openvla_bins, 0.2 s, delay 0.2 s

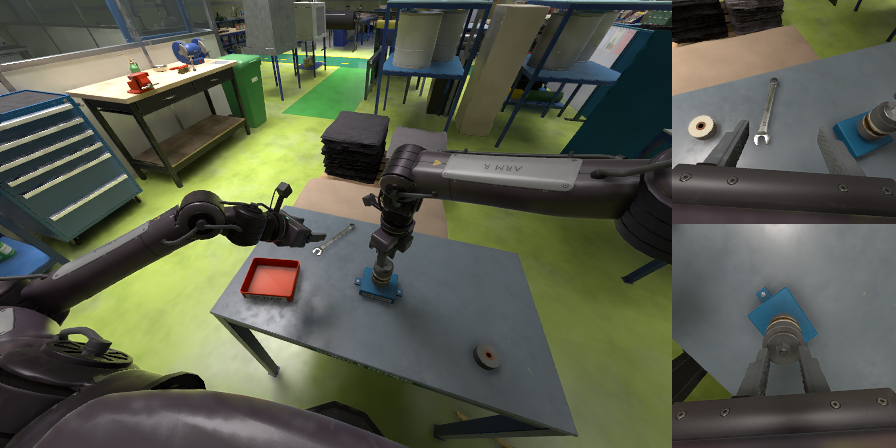R 133 91 595, 0 70 72, 73 -49 47, 32. L -70 13 614, 50 5 86, 75 48 -46, 76. Base. Camera 646, 0 -70 -72

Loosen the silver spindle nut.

128 131 131 128 128 128 74 128 128 128 128 128 128 176 128 128 128
